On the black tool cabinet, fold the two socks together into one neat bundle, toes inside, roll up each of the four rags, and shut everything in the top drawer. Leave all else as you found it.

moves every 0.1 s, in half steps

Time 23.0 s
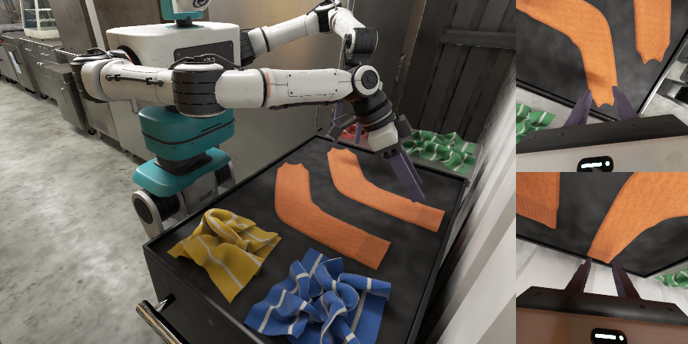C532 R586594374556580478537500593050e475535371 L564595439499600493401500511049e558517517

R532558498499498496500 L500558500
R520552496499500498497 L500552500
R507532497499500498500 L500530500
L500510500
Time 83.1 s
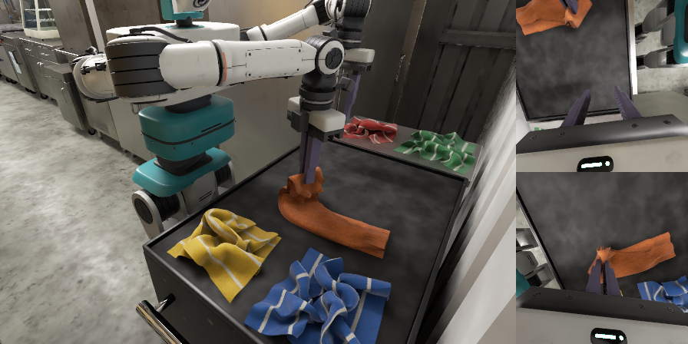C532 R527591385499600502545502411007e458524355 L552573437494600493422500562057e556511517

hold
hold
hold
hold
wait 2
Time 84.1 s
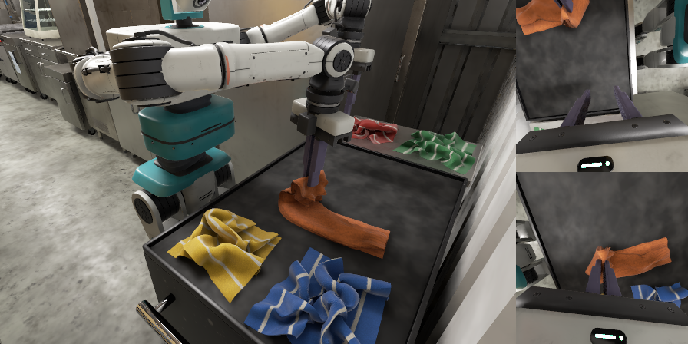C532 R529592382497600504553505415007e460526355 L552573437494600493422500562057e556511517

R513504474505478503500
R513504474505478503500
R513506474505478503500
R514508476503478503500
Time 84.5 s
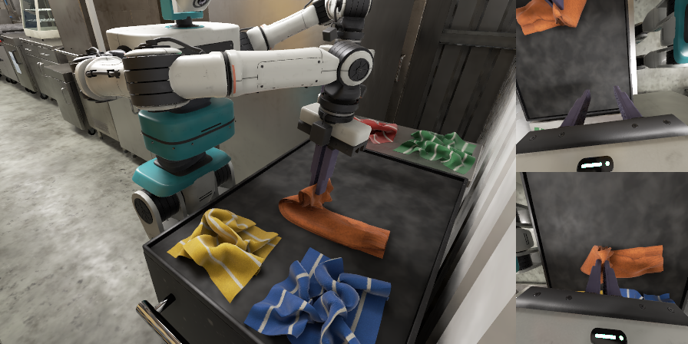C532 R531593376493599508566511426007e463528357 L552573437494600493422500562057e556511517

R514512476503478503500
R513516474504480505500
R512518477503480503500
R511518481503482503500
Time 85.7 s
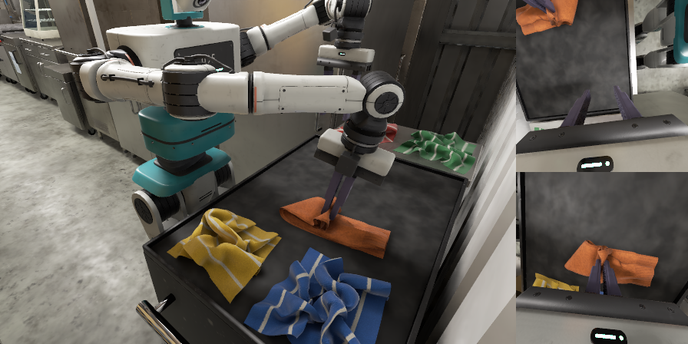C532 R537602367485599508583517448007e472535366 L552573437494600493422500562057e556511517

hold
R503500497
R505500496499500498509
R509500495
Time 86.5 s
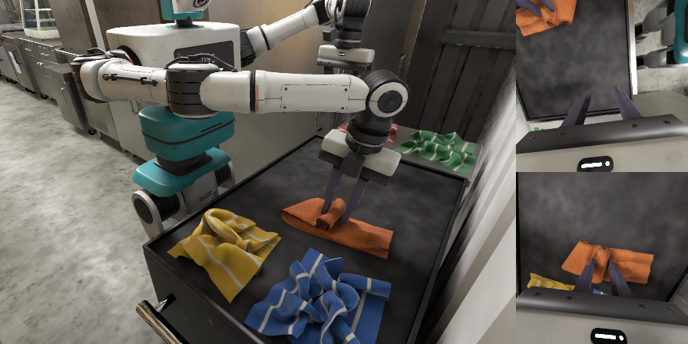C532 R540601365488599507584514447032e473535368 L552573437494600493422500562057e556511517

R514494492495500494504
R517492489494500492500
R517490489494500489504
R511484494493500488500
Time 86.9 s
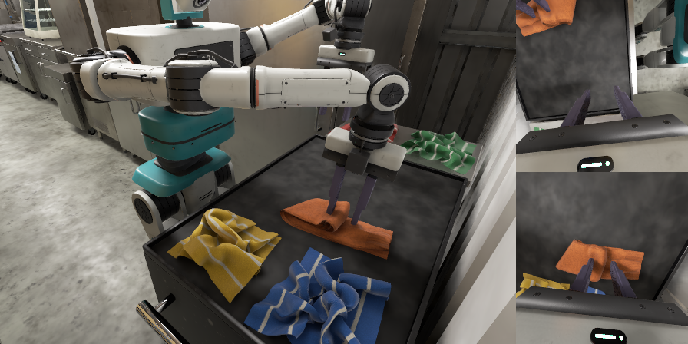C532 R543599363494600503584507447040e473533368 L552573437494600493422500562057e556511517

R505476496493500488504
R498462501494500489500
R492456506495500491500
R485466510495500491500
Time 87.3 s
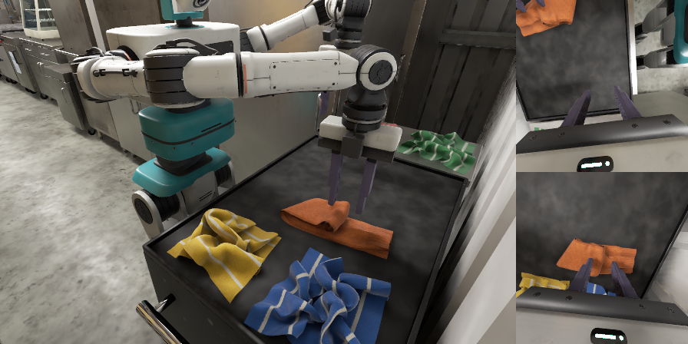C532 R543592363502600498584497447044e466528361 L552573437494600493422500562057e556511517

R478482515495500494504
R463494524495500494500 L500500500
R448500534498500494500e449480462
R440500538498500494500e448482465
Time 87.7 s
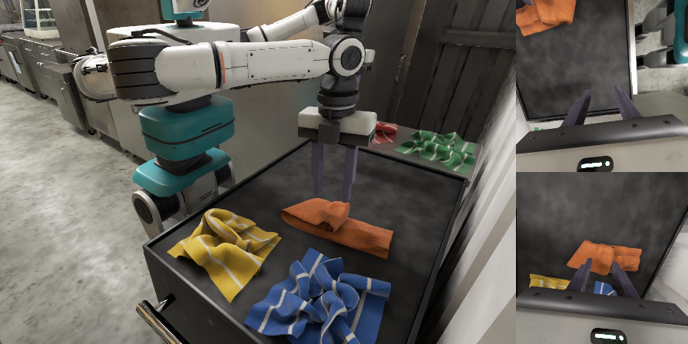C532 R535589368508599494584490447048e457524354 L552573437494600493422500562057e556511517

R442502539496500495500
R454504532497498497500
R468508524499498498503
R480516516499500498500
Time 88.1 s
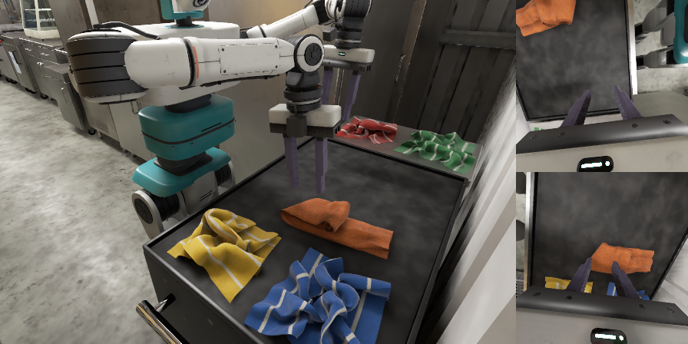C532 R525590375512599491584485448048e449522349 L552573437494600493422500562057e556511517

R486526511
R491528508500500500500
R495522504
R500512503
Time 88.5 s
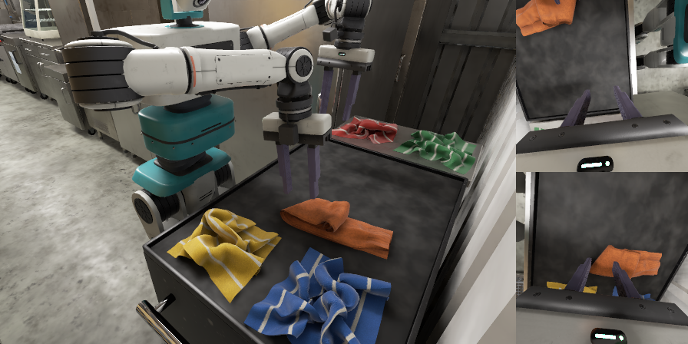C532 R523595377513599491584484448051e448524348 L552573437494600493422500562057e556511517

hold
hold
hold
R500510497
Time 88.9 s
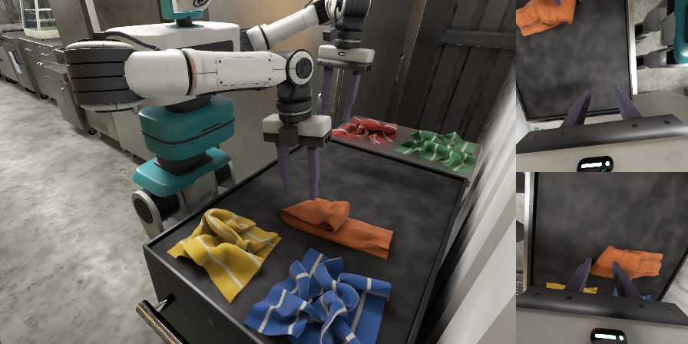C532 R523596377513599491584484448051e448525348 L552573437494600493422500562057e556511517

R500522497
R502530496
R502534496
R502528499
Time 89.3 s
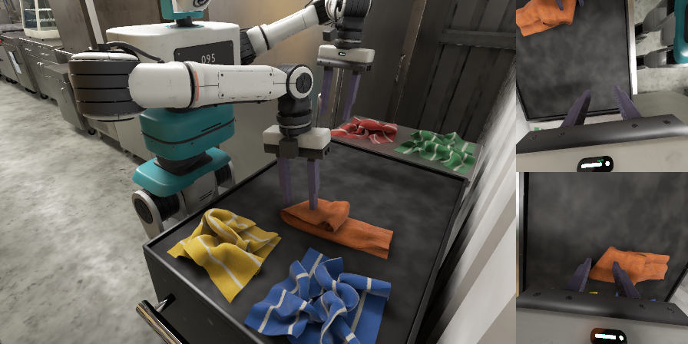C532 R523603376512599491584485448051e449528347 L552573437494600493422500562057e556511517

R502520499
R500512500
R500508500
R500506500
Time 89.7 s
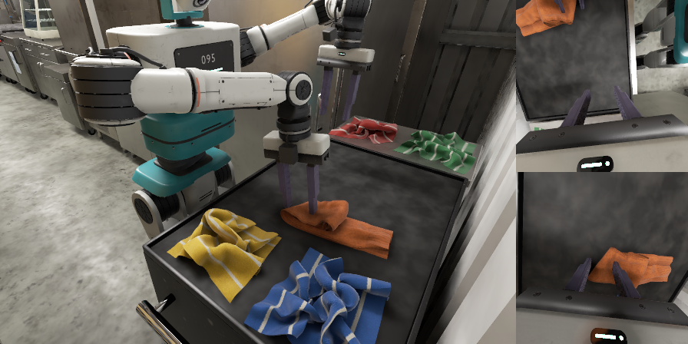C532 R523605376513599491584484448051e449529347 L552573437494600493422500562057e556511517

hold
R500504500
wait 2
R502502499500500497494
R503502497499500496489
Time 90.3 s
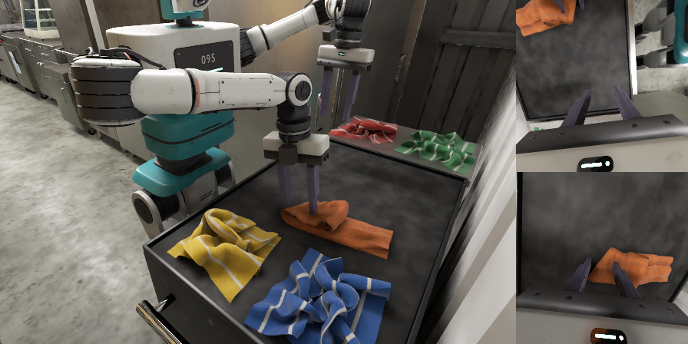C532 R523605376514599491584483448052e449529347 L552573437494600493422500562057e556511517

hold
R505504496497500497484
R506504495
R505502496497500497496
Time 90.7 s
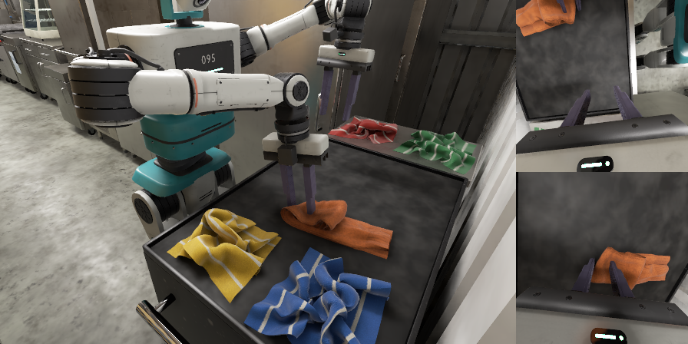C532 R524605376516598489583481448036e448529347 L552573437494600493422500562057e556511517

R505502496497500497500
R505502496497500497495
R505502496
R505504496499500498495
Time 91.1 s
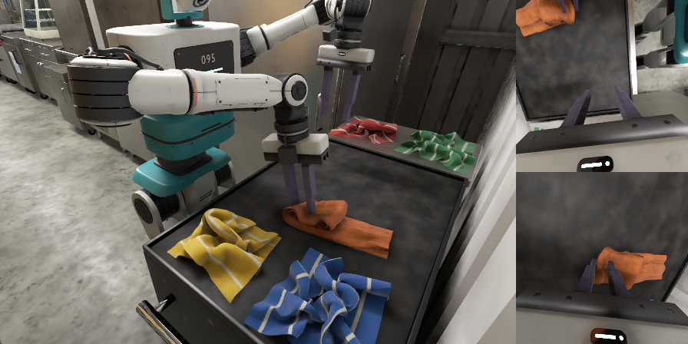C532 R525605375518598488583478448027e448529347 L552573437494600493422500562057e556511517

R506504495497500497500
R505504496497500497492
R506502495
R506504495500500500494
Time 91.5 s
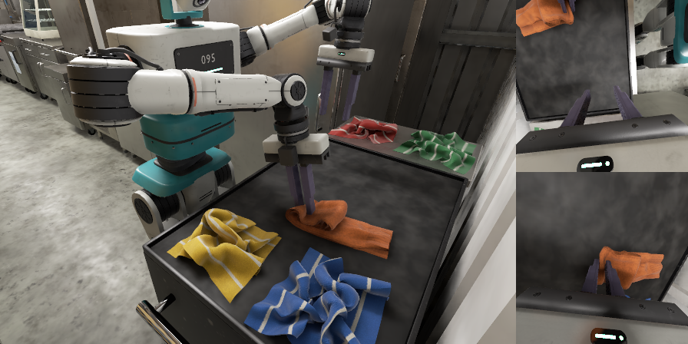C532 R526605375520597486582475449015e448529347 L552573437494600493422500562057e556511517

R507504497
R507504497500500500495
R505502496500500500495
R503502497
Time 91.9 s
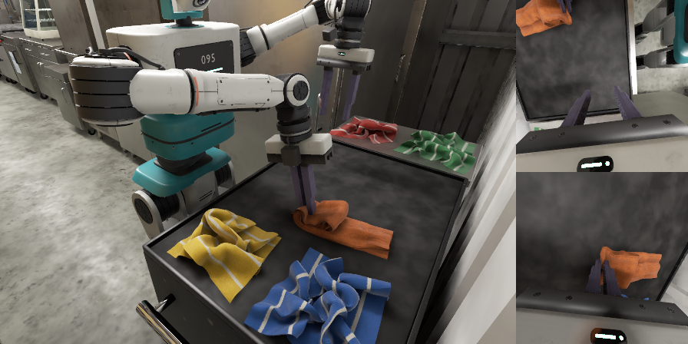C532 R527605374521597486582475449007e449529347 L552573437494600493422500562057e556511517

R503502497
hold
hold
hold
R500496500501500502500
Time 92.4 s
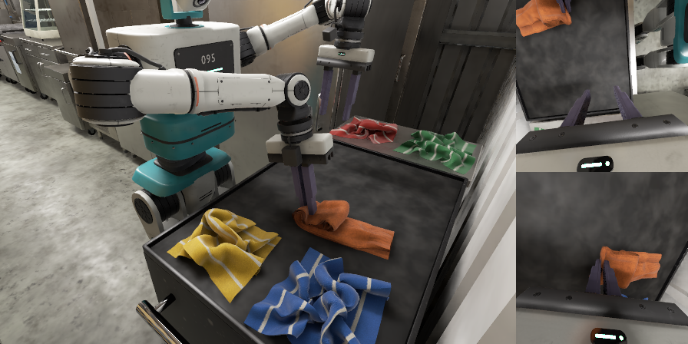C532 R528605373521597486582475449007e449529347 L552573437494600493422500562057e556511517

R500488500503500503500
R501478502504500505500
R501472502504500505500
R500468500504500505500
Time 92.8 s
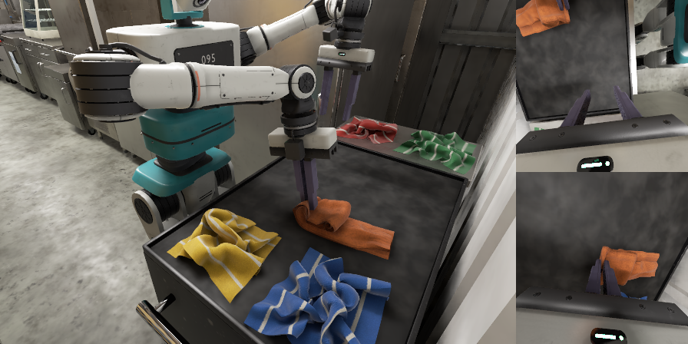C532 R528601374518598488583479448006e449528348 L552573437494600493422500562057e556511517

R497468500503500507500
R498470501503500507500
R500470503504500505500
R495470504505500506500e503480507
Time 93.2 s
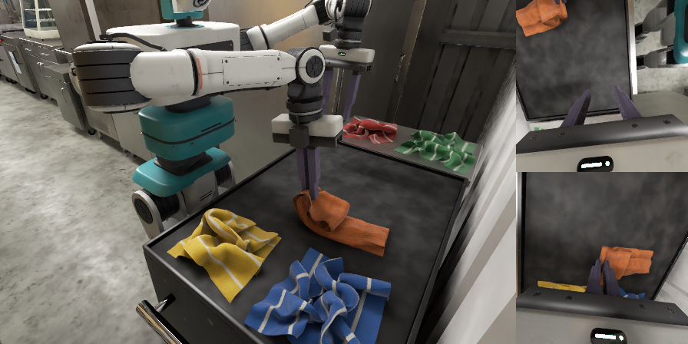C532 R527594374513599491584484448006e450525349 L552573437494600493422500562057e556511517

R491470505503500507500
R492470506503500507500
R491472508505500506500
R488474507505502509500
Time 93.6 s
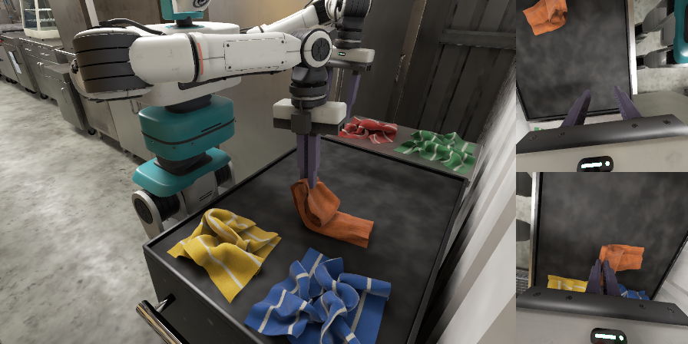C532 R526587375508600494585490447006e451521350 L552573437494600493422500562057e556511517

R485476507507502512500
R486482508507500512500
R489488506506500508500
R494494502503500503500
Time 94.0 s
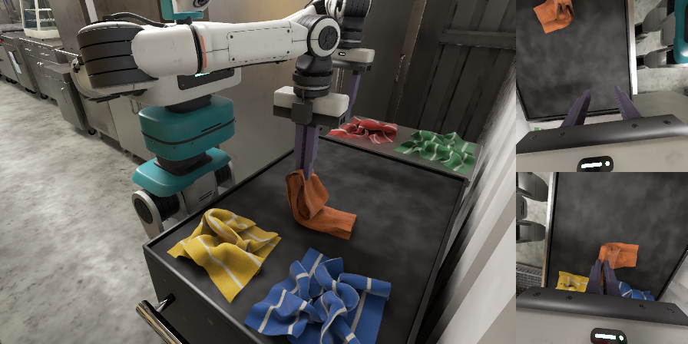C532 R523583377500600499585499447006e452520351 L552573437494600493422500562057e556511517

R498498501
hold
hold
hold
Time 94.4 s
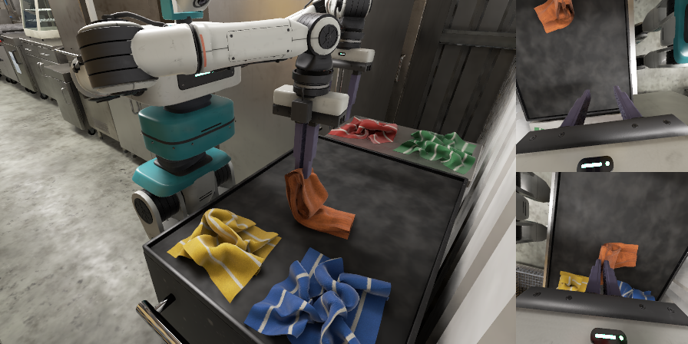C532 R523583377500600499585500447006e452520352 L552573437494600493422500562057e556511517

R506500495
R512500490501500502500
R520502487503500503500
R524504486
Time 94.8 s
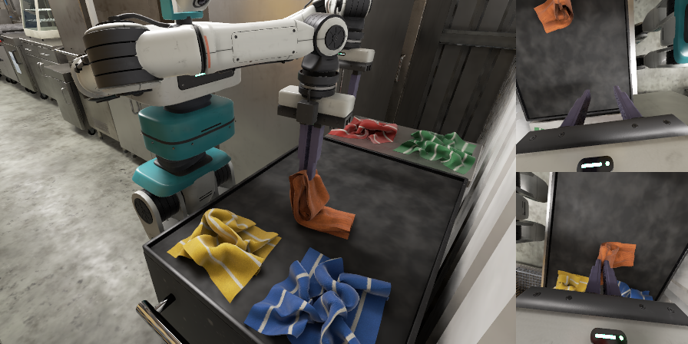C532 R525583375499600500585501447006e454521353 L552573437494600493422500562057e556511517

R526504484500500503500
R526504484500500503500
R526506484501500502500
R523508484
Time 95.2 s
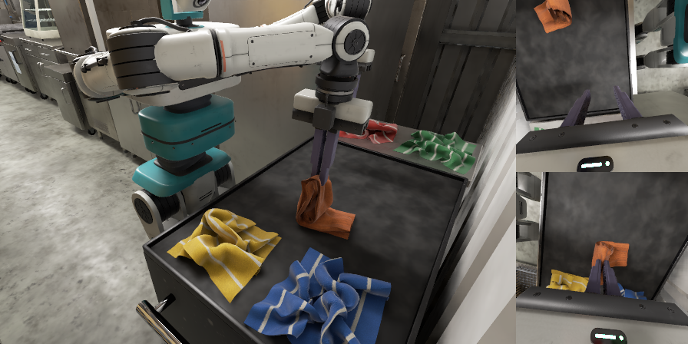C532 R531584372497600501585503447006e460522356 L552573437494600493422500562057e556511517

R523512484
R523514484
R523516487
R522518485
